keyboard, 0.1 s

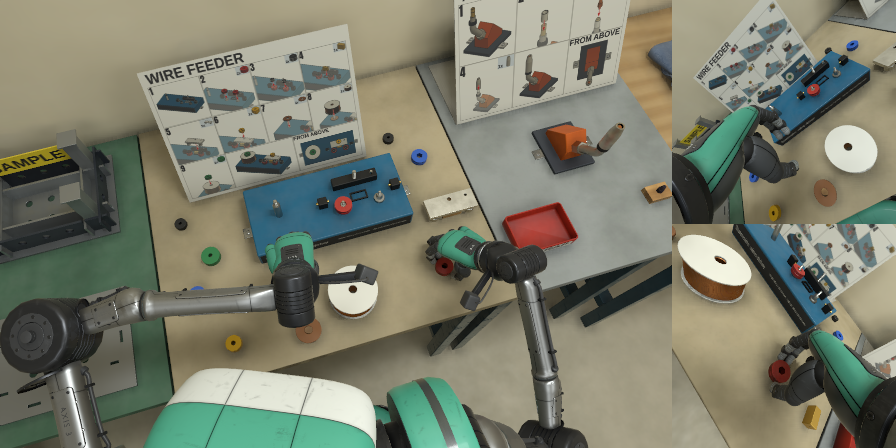R 199 969 343, -2 100 1, -69 -2 72, 37, tips 15 21 124, 23 72 126, 6 73 125, -10 40 66, -21 39 60. L -76 814 284, 1 100 0, 19 0 -98, 43, tips 15 -18 124, 24 -76 126, 6 -76 126, -10 -40 66, -22 -39 60. Camera 986, -3 91 41, 100 3 0

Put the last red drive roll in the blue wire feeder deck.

R> x5 thumb 0 -2 0 index 0 2 0 middle 0 -3 0
